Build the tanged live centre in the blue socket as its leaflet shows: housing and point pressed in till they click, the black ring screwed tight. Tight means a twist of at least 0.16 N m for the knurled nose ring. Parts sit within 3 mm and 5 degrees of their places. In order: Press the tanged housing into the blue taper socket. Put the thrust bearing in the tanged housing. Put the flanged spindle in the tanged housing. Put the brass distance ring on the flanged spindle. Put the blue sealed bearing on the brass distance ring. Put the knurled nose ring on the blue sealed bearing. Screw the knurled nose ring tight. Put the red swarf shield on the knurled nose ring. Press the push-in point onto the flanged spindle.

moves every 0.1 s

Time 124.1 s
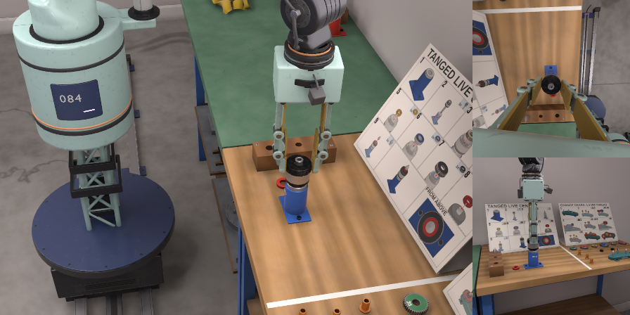C538 R530697496500600500400500507053e468532555

R501500500500539500500
R501500500500540500500
R501500500500540500500
R501500500500540500500
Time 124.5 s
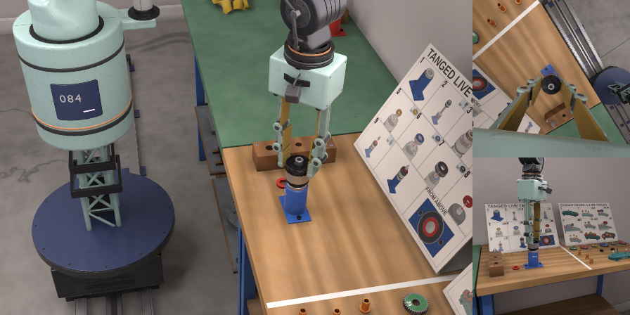C538 R530697497499600500416500555053e468532555

R501500500500540500500
R501500500500539500500
R501500500500539500500
R501500500500539500500
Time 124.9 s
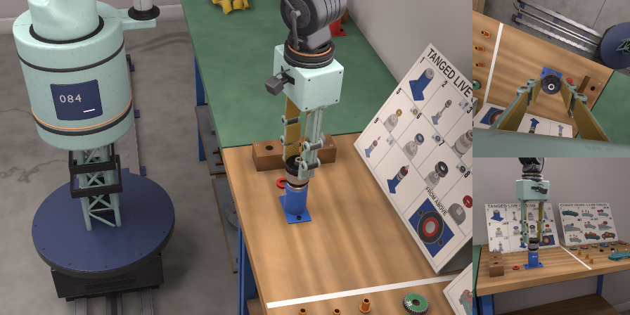C538 R530697497499600500460499592053e468532555

R501500500500540500500
R501500500500540500500
R501500500499540499500
R501500500499539499500
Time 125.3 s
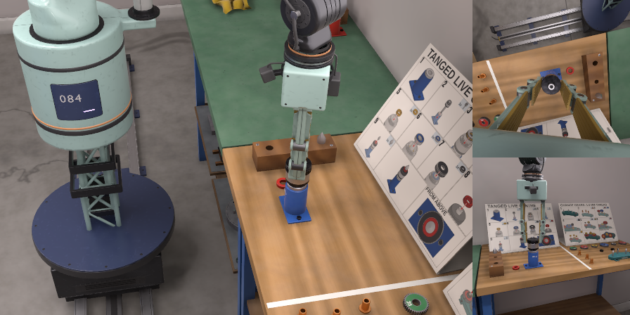C538 R530697497500600500525500597053e468532555

R501500499499539500500
R501500499500540501500
R501500499500540500500
R501501500499539499500
